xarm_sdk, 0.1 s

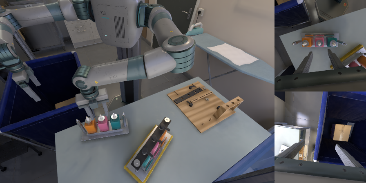R 565 -341 229, 0 0 -100, -70 -71 0, 128. L 597 97 226, 1 0 -100, -59 80 -1, 62. Base. Camera 865 381 789, -64 -20 -74, -30 95 1
right.set_servo_cartesian([565.0, -340.7, 229.0, 179.9, 0.1, -44.8])
right.set_gripper_position(850)
left.set_servo_cartesian([596.8, 96.5, 225.8, -179.7, 0.3, -143.5])
left.set_gripper_position(412)
base.move(0.0, 0.0, 0.0)

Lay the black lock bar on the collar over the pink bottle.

right.set_servo_cartesian([565.0, -340.9, 229.2, 179.8, 0.0, -44.8])
left.set_servo_cartesian([584.3, 171.0, 235.8, -180.3, 0.3, -134.0])
base.move(0.1, 0.0, 0.0)
